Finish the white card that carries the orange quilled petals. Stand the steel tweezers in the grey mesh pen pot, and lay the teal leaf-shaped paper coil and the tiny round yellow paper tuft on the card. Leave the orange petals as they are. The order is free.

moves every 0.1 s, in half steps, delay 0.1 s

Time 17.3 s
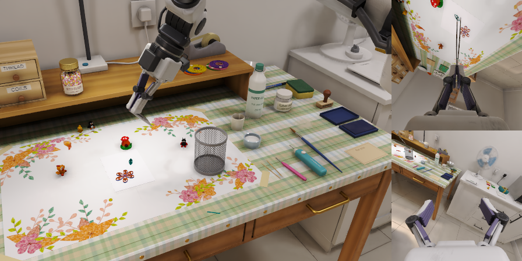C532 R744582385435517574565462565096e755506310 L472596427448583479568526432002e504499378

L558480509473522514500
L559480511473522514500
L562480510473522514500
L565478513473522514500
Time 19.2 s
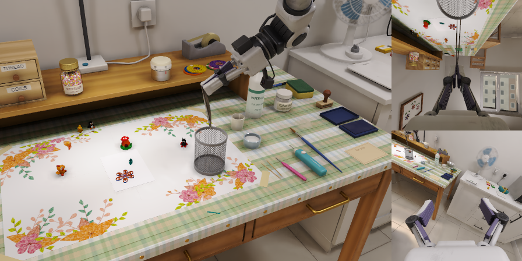C532 R745582385435517574565462565096e755506310 L509588435421554473532500405002e548501395

hold
hold
hold
L500522497
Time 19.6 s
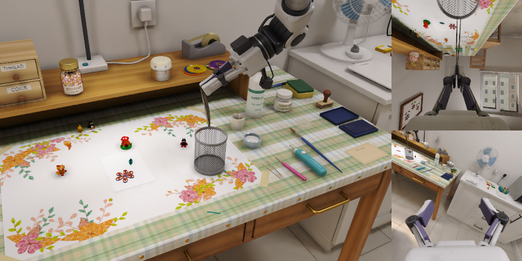C532 R745582385435517574565462566096e755506310 L509588435421554473532500405002e547501395

L500548497
L498576499
L500588500500502500500
L500588500
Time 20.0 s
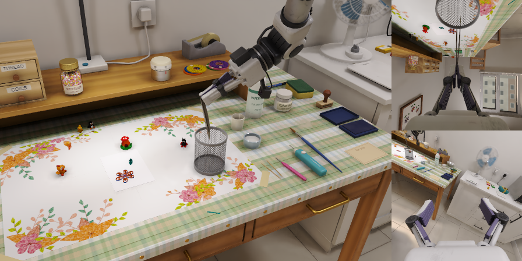C532 R745582385435517574565462565096e755506310 L509599435420554472533500406002e551513397

L500574497
L500552497
L500534497
L500518497
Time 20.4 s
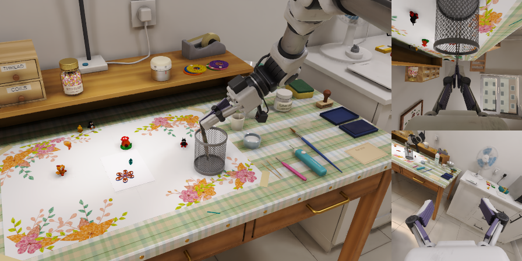C532 R745582385435517574565462565096e755506310 L509613435420554473532500405002e553525398

L500510497
hold
hold
hold
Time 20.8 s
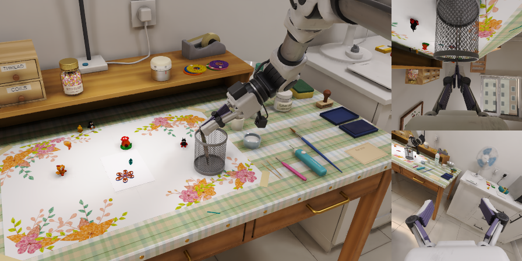C532 R745582385435517574565462565096e755506310 L509616435420554473532500405002e553526398

L498498499500500500514
hold
hold
L498498496
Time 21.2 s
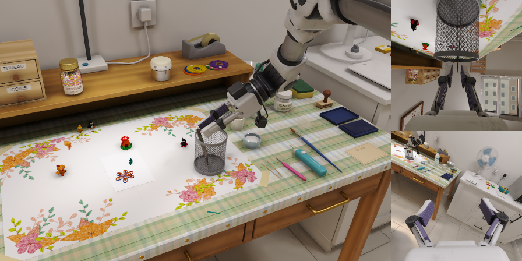C532 R745582385435517574565462565096e755506310 L509616436420554473532500405020e553526398

hold
hold
hold
L506478500
L508456499
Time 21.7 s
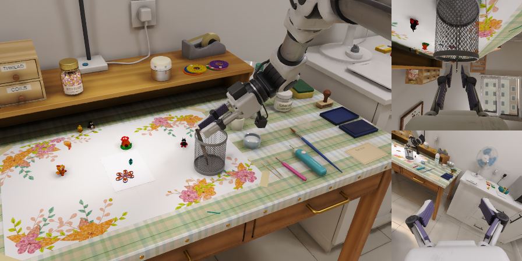C532 R745582385435517574565462566096e755506310 L509615435420554473532500405020e553525398

L492442488501502496500
L465450473501506490500
L437482460501510483500
L418518452504512477500
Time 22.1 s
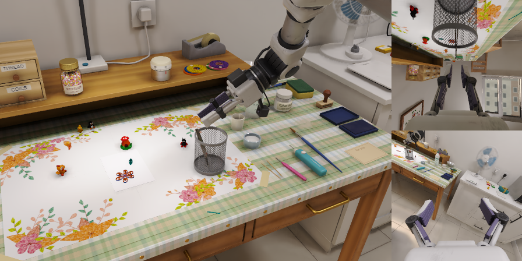C532 R745582385435516574565462566096e755506310 L506605433422558476529499404020e544510396

L410538448503514471500
L412540449503516469500
L416540450503516469500
L418538452506518468500
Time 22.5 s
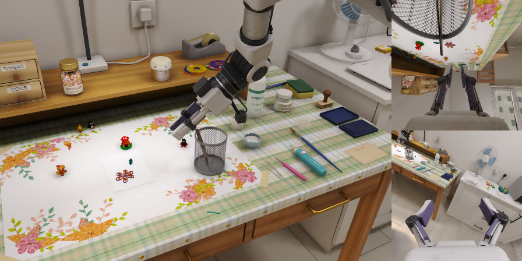C532 R745582385435516574565462566096e755506310 L488613423433573485518497402020e519506388

L418538452506518468500
L418538449504518467500
L416540447504518467500
L416540450505516470500
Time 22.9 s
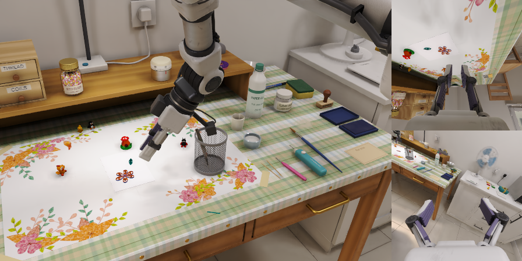C532 R745582385435516574565462566096e755506310 L471621413451587495505497400020e491509369

L422544453505514475500
L430544459504512480500
L449542470503508487500
L469536481501506493500
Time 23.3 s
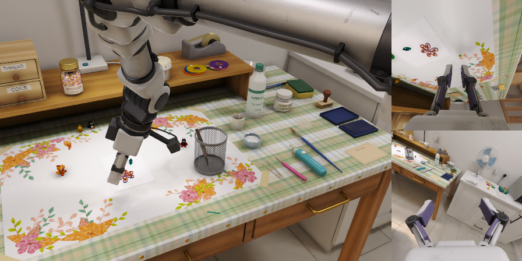C532 R744582385435517574565462565096e755507310 L456631405467594501495499400020e478519355

L486526491
L494516498
L497510497
hold
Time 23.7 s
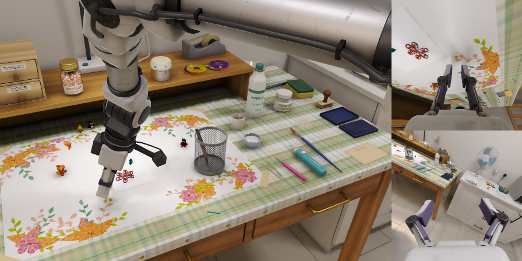C532 R744582385435517574565462566096e755507310 L452637403469595502493499400020e481520360

L501500496
hold
hold
hold
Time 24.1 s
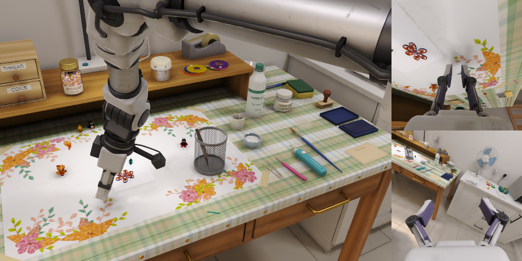C532 R744582385435517574565462565096e755506310 L452637403469595502493499400020e482520360

hold
hold
L503494497
hold
L503496497
